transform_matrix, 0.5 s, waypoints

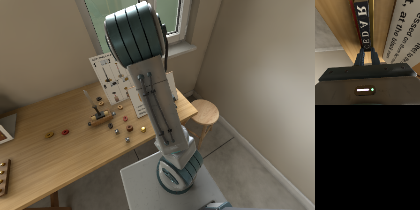R 373 -156 37, 3 -41 -91, 100 9 0, 18. Camera -9 118 667, 55 -26 -79, -42 -91 0
matrix: -0.078 0.996 0.034 0.373 0.909 0.086 -0.408 -0.156 -0.410 -0.001 -0.912 0.037; gripper: 0.018

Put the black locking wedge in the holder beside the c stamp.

matrix: -0.080 0.996 0.034 0.373 0.909 0.087 -0.407 -0.158 -0.409 -0.002 -0.913 0.027; gripper: 0.000
